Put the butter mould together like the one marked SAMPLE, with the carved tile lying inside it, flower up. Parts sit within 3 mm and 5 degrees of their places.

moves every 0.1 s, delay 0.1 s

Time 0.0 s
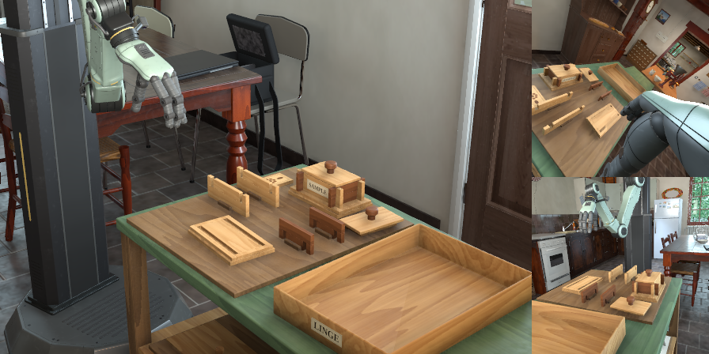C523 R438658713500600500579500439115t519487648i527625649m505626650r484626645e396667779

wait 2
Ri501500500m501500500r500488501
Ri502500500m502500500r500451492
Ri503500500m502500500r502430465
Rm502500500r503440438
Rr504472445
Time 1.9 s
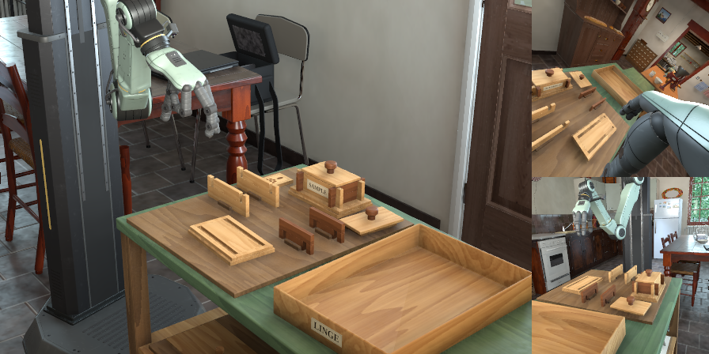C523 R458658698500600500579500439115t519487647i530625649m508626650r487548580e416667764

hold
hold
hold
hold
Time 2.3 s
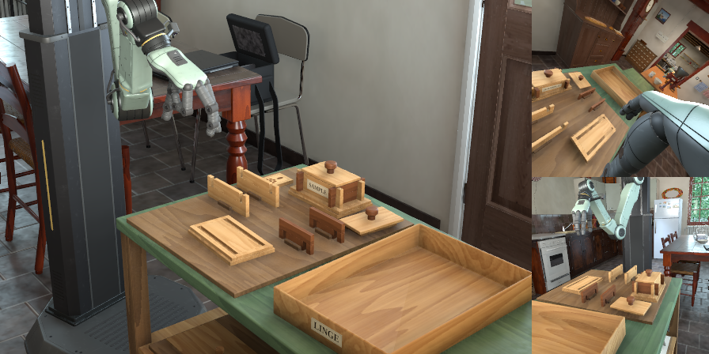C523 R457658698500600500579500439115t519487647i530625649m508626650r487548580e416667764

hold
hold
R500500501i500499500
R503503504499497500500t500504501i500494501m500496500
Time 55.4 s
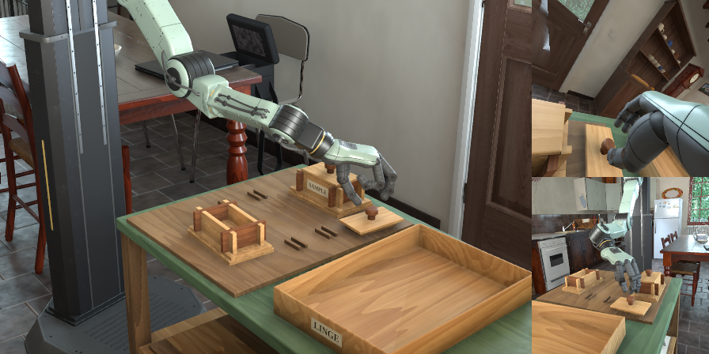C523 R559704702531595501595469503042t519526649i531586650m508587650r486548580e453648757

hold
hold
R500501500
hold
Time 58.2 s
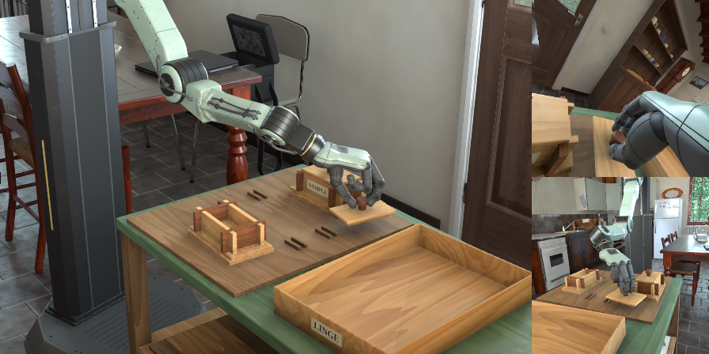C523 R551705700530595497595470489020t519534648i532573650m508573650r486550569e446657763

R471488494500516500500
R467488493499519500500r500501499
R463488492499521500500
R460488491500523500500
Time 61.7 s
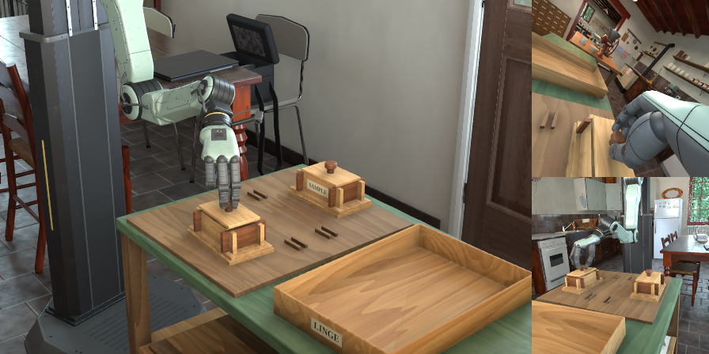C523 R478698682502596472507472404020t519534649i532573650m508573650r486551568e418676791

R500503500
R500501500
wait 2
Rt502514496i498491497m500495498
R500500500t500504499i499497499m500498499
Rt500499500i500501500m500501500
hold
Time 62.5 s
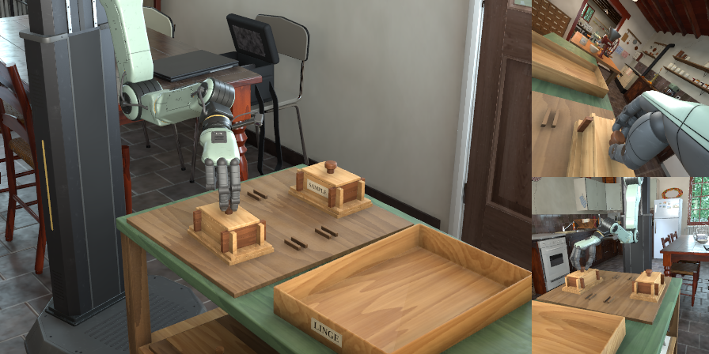C523 R478699682502596472507472404025t519532649i531575650m508575650r486551568e418676791

Ri500501500m500501500
Rt500499500i500501500m500501500
Rt500497500i500503500m500503500
R500498500t500493500i500510500m500510500r500499504
R500494500t500489500i499512500m500512500r500499506
R499489501t500493500i499508500m500508500r500499506
R497482505t500499500r500499506
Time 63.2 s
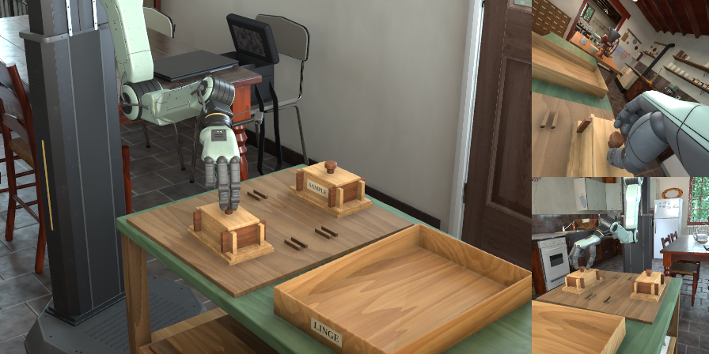C523 R478697682502596472507472404045t519523649i531587650m508587650r486550573e418676790

R495477509m500501500r500499506
R493472512t500498500i500504500m500504500r500499505
R491468515t500494500i500507500m500507500r500499503
R490465518500500500500t500490500i500510500m500510500
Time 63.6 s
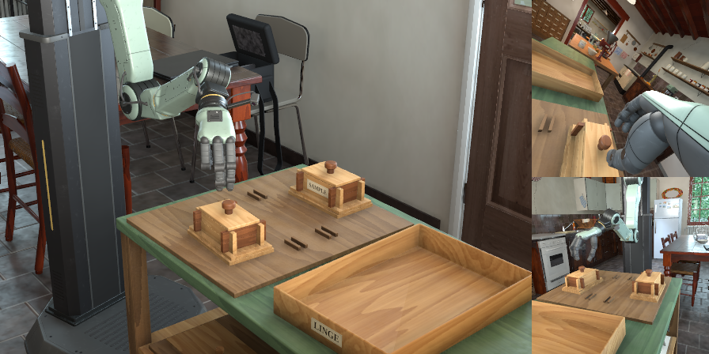C523 R475684687502596472507472404050t519521649i531590650m508591650r486549579e418676791

R489464519t500489500i500511500m500511500
R489468517t500489500i500511500m500510500
R491473515t500493500m500507500
R494480511501500501500
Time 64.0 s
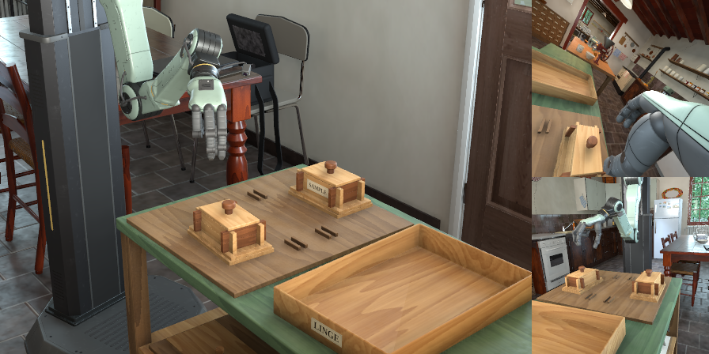C523 R471670695502596472507471404075t519509649i531603650m508603650r486548580e418676792

R496487507
R498494503
hold
hold
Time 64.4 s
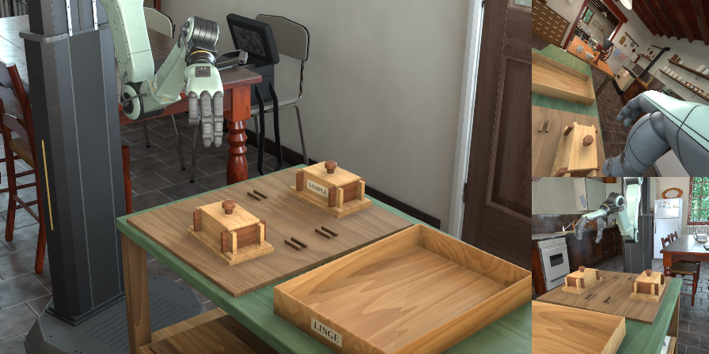C523 R469667697502596472507472404077t519508649i531604650m508604650r486548580e419676791

hold
hold
hold
hold
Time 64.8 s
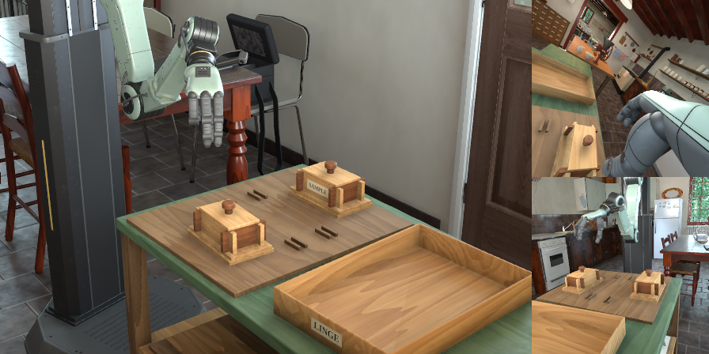C523 R469667697502596472507472404077t519508649i531604650m508604650r486548580e419676791

hold
hold
hold
hold
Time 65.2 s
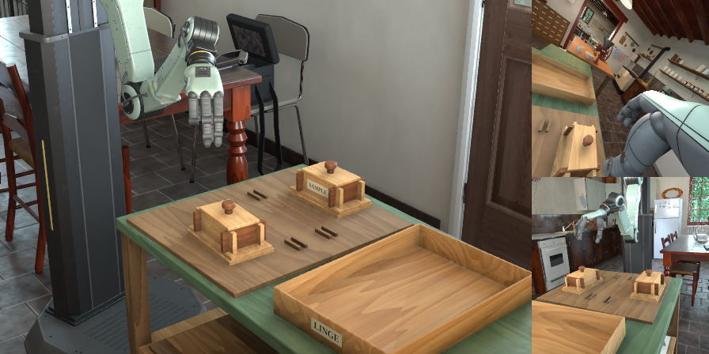C523 R469667697502596472507472404077t519508649i531604650m508604650r486548580e419676791

done
